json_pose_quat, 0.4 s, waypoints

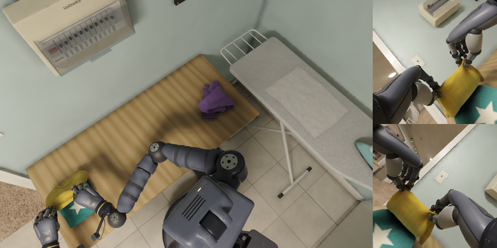R 563 176 166, 78 -7 -63, 63 12 77, 1, tips 17 36 124, 23 52 126, 4 53 126, -13 47 122, -28 49 109. L 598 287 165, 67 -40 -62, -44 47 -77, 2, tips 17 -34 125, 21 -51 126, 9 -50 127, -12 -47 122, -28 -49 109. Base. Camera 100 41 1266, 21 -32 -92, -84 -55 0
{"right": {"position": [0.563, 0.176, 0.166], "rotation": [0.342, 0.610, 0.664, 0.264], "gripper": 0.001, "thumb": [0.017, 0.036, 0.124], "index": [0.023, 0.052, 0.126], "middle": [0.004, 0.053, 0.126], "ring": [-0.013, 0.047, 0.122], "little": [-0.028, 0.049, 0.109]}, "left": {"position": [0.598, 0.287, 0.165], "rotation": [0.246, -0.373, 0.820, -0.358], "gripper": 0.002, "thumb": [0.017, -0.034, 0.125], "index": [0.021, -0.051, 0.126], "middle": [0.009, -0.050, 0.127], "ring": [-0.012, -0.047, 0.122], "little": [-0.028, -0.049, 0.109]}, "base": [0.000, 0.000, 0.000]}

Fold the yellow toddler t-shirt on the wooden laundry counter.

{"right": {"position": [0.559, 0.177, 0.163], "rotation": [0.344, 0.609, 0.664, 0.265], "gripper": 0.000, "thumb": [0.020, 0.070, 0.108], "index": [0.018, 0.029, 0.115], "middle": [0.005, 0.042, 0.120]}, "left": {"position": [0.595, 0.288, 0.162], "rotation": [0.245, -0.372, 0.821, -0.358], "gripper": 0.000, "thumb": [0.019, -0.071, 0.108], "index": [0.019, -0.029, 0.116], "middle": [0.005, -0.039, 0.120], "ring": [-0.012, -0.048, 0.122]}}
